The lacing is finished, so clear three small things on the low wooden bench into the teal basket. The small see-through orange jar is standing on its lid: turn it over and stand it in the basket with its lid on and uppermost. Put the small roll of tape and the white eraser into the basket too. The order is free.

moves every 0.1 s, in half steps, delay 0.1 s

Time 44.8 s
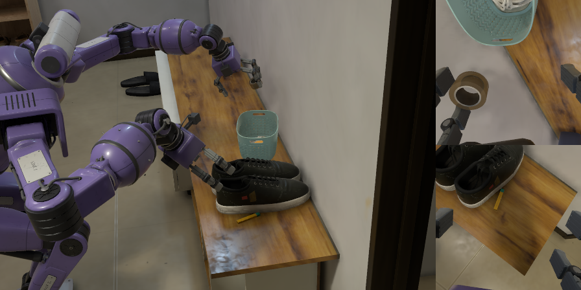C531 R482708567550579536558500419128e408666472 L511721714537591517407536510115e410673727

L530534447487496523460e571514443
L527554457488496521460e558518446
L521574470490496519468
L514590485492496515500
L510594497495498509500
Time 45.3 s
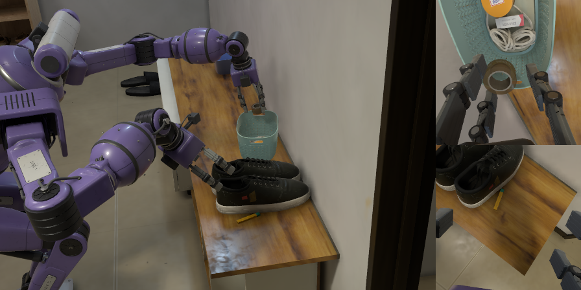C531 R482708567550579536558500419128e408666472 L518735702516599506401516503034e426680712

L504590502
L500580502
L500560502500500498500
L500540500
L500526500
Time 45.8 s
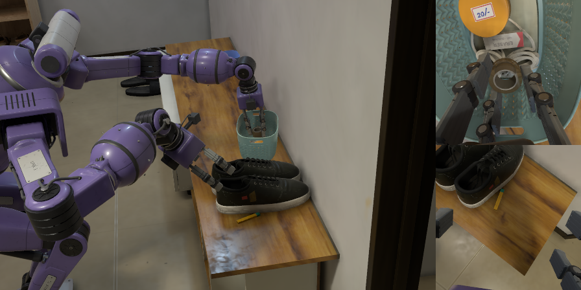C531 R482708567550579536558500419128e408666472 L519757702513599504401513502035e427688708

L500518500
L502514500
L500512500
hold
hold
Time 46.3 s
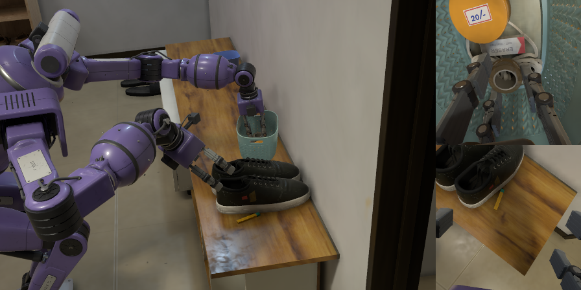C531 R482708567550579536558500419128e408666472 L519760702513599505401513502035e427690707

hold
L498506500
L498508500500500500514
L500508500
hold
hold
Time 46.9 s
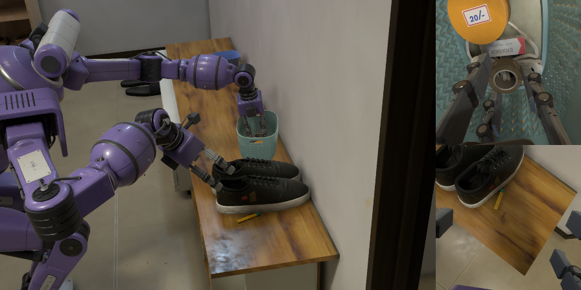C531 R482708567550579536558500419128e408666472 L519761702514599505401514502035e427690707

hold
hold
hold
hold
hold
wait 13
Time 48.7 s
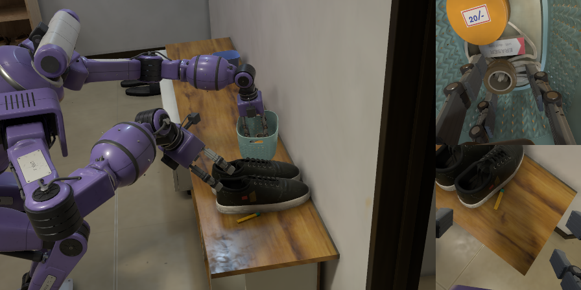C531 R482708567550579536558500419128e408666472 L519761702514599505401513502049e427690707

hold
hold
hold
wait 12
L500502500500500502490
hold
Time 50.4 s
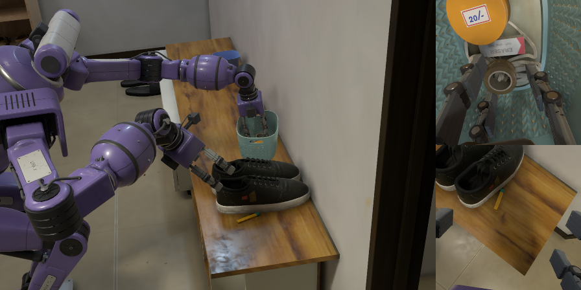C531 R482708567550579536558500419128e408666472 L519761702513599505401513502049e427690707

hold
hold
hold
L498506500
L498512500
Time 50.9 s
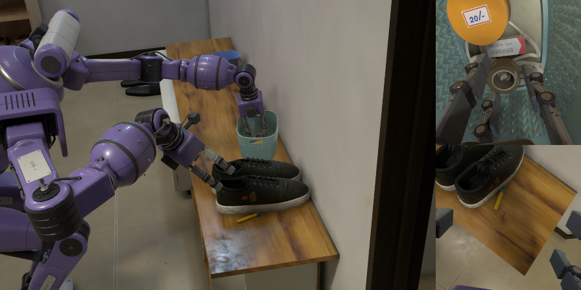C531 R482708567550579536558500419128e408666472 L519761702513599505401513502039e427690707

L498516502
L498518502
L498518502
L498516502
L496518502
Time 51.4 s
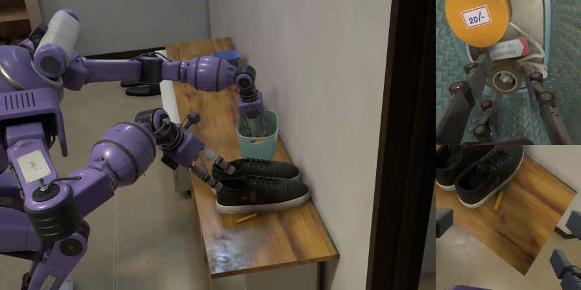C531 R482708567550579536558500419128e408666472 L519763702514599505401514502039e428691706

L494520501500500502511
L496520500
L496522500
hold
L496522500
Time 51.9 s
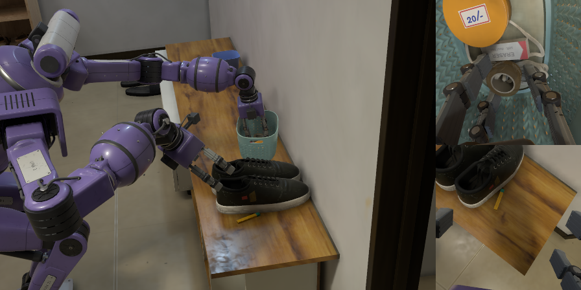C531 R482708567550579536558500419128e408666472 L519763702514599505401514502049e427692706

hold
L496522500
hold
L498522500
hold
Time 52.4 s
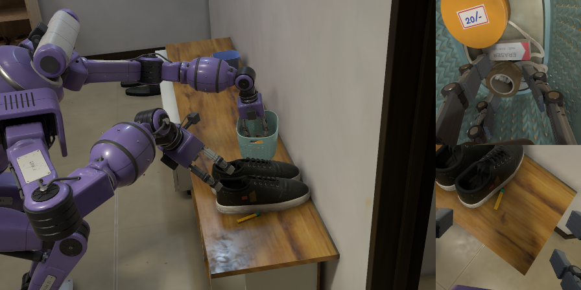C531 R482708567550579536558500419128e408666472 L519764702514599504401514502049e428692706

hold
L496522500
hold
hold
hold
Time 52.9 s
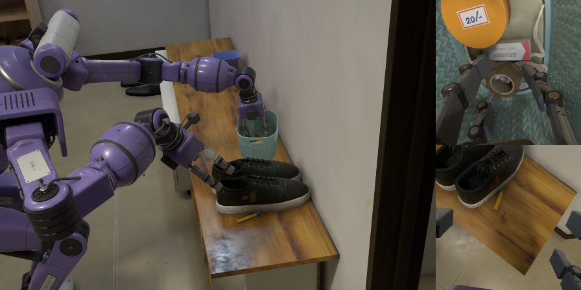C531 R482708567550579536558500419128e408666472 L519764702514599504401514502049e427692706

hold
L498500500
L496474500
L498444502
L498414502
